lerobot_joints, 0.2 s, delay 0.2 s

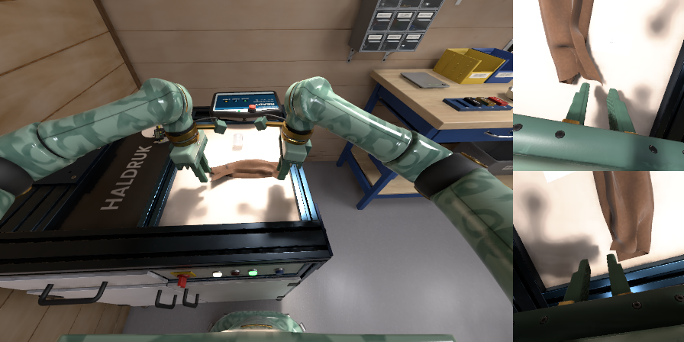R joints 79 25 -66 98 123 -125 24, 484 -71 957, -3 15 -99, 100 -3 -4, 25. L joints 87 39 -76 105 125 -113 9, 477 147 956, -4 -14 -99, -100 3 4, 26. Torso joints 294. Base. Head 0 49. Camera 163 0 1326, 66 0 -75, 0 -100 0
{"right_j1.pos": 79.3, "right_j2.pos": 24.6, "right_j3.pos": -65.7, "right_j4.pos": 98.4, "right_j5.pos": 122.7, "right_j6.pos": -124.8, "right_j7.pos": 24.4, "right_grip.pos": 22, "left_j1.pos": 86.7, "left_j2.pos": 39.4, "left_j3.pos": -75.7, "left_j4.pos": 104.7, "left_j5.pos": 125.0, "left_j6.pos": -113.0, "left_j7.pos": 9.3, "left_grip.pos": 24, "t1.pos": 293.7, "forward.pos": 0.0, "left.pos": 0.0, "turn_left.pos": 0.0, "pan.pos": 0.0, "tilt.pos": 48.7}

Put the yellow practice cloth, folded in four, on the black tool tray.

{"right_j1.pos": 80.1, "right_j2.pos": 25.0, "right_j3.pos": -67.7, "right_j4.pos": 98.1, "right_j5.pos": 121.7, "right_j6.pos": -122.0, "right_j7.pos": 22.6, "right_grip.pos": 22, "left_j1.pos": 86.7, "left_j2.pos": 39.6, "left_j3.pos": -76.9, "left_j4.pos": 104.6, "left_j5.pos": 124.1, "left_j6.pos": -111.4, "left_j7.pos": 8.3, "left_grip.pos": 24, "t1.pos": 305.2, "forward.pos": 0.2, "left.pos": 0.0, "turn_left.pos": 0.0, "pan.pos": 0.1, "tilt.pos": 48.7}
